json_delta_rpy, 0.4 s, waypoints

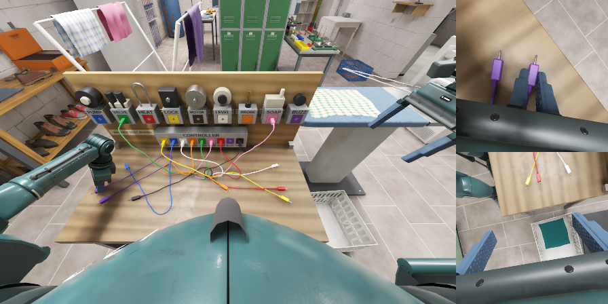R 380 -403 315, -3 43 -90, 100 1 -2, 110. L 399 511 28, -30 39 -87, 77 64 1, 12. Base. Head 0 49. Camera 108 0 577, 66 0 -75, 0 -100 0

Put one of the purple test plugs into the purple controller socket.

{"right": {"position": {"x": -0.1, "y": -0.1, "z": 0.0}}, "left": {"position": {"x": -0.7, "y": -4.1, "z": 59.9}, "rotation": {"roll": 0.1, "pitch": -0.1, "yaw": -2.5}, "grip": 0.00}, "base": {"forward": 0.2, "left": 0.0, "turn_left": 0.0}}
